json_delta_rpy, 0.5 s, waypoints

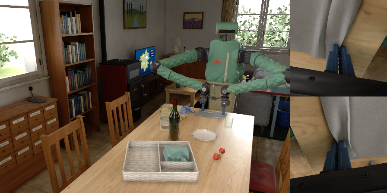R 496 -90 14, 4 0 -100, 100 5 4, 3. L 496 97 14, 3 0 -100, -100 -4 -3, 4. Base. Camera 2655 321 811, -87 -40 -30, -42 91 0

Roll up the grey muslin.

{"right": {"position": {"x": -2.6, "y": 0.1, "z": 5.1}, "rotation": {"roll": 0.0, "pitch": 0.1, "yaw": 0.0}, "grip": 0.00}, "left": {"position": {"x": -2.5, "y": 0.0, "z": 4.7}, "grip": 0.00}}
